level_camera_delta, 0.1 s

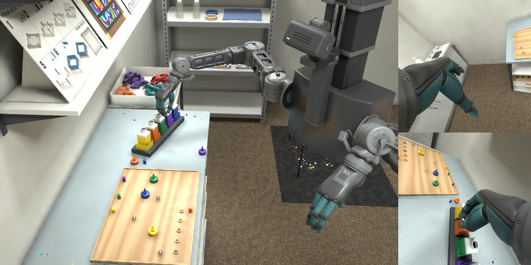R -154 915 1607, -1 100 0, -75 -1 -66, 8, tips 15 35 125, 24 57 125, 6 58 126, -10 43 56. L 322 724 749, -1 100 0, 81 1 58, 96, tips 15 12 123, 21 -106 124, 4 -106 125, -13 -107 122. Base. Camera 1103, 0 54 84, 100 0 0

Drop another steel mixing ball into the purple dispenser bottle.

R494504558500511500492t501510497i499495498m500494498r500500500 L500500500 B500500500
